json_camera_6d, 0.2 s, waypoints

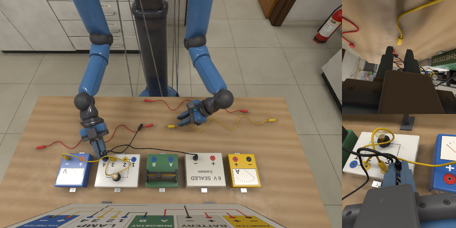R -280 165 719, 28 96 7, -94 29 -17, 11. L 45 31 805, -68 39 62, 6 87 -48, 23. Base. Camera 1577, 0 -48 -88
{"right": {"position": [-0.280, 0.165, 0.719], "rotation": [0.183, 0.019, -0.983, -0.942, 0.290, -0.170], "gripper": 0.011}, "left": {"position": [0.045, 0.031, 0.805], "rotation": [0.730, 0.290, 0.619, 0.062, 0.873, -0.483], "gripper": 0.023}, "base": [0.000, 0.000, 0.000]}

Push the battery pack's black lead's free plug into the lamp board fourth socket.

{"right": {"position": [-0.279, 0.168, 0.727], "rotation": [0.184, 0.029, -0.983, -0.941, 0.293, -0.167], "gripper": 0.000}, "left": {"position": [0.045, 0.032, 0.805], "rotation": [0.730, 0.290, 0.619, 0.062, 0.874, -0.482], "gripper": 0.023}, "base": [0.000, 0.000, 0.000]}
